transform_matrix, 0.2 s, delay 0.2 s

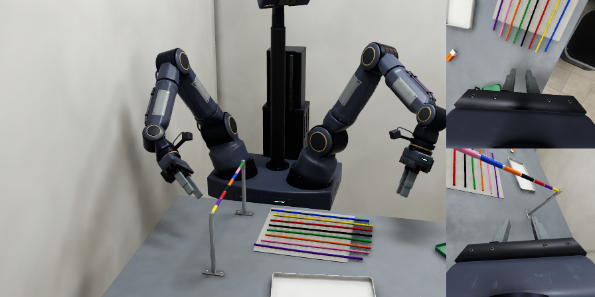R 591 -88 143, 47 74 -48, 80 -12 59, 45. L 401 474 128, 35 -27 -90, -90 -35 -25, 21. Camera 1972 503 896, -87 -31 -38, -33 94 -3
right matrix: -0.376 0.800 0.467 0.591 0.661 -0.121 0.740 -0.088 0.649 0.587 -0.484 0.143; gripper: 0.045
left matrix: 0.249 -0.903 0.351 0.401 -0.898 -0.351 -0.266 0.474 0.364 -0.249 -0.898 0.128; gripper: 0.021

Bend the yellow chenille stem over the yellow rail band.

right matrix: -0.283 0.786 0.550 0.655 0.799 -0.124 0.589 -0.109 0.531 0.605 -0.593 0.171
left matrix: 0.189 -0.962 0.196 0.414 -0.978 -0.201 -0.047 0.443 0.085 -0.182 -0.980 0.094
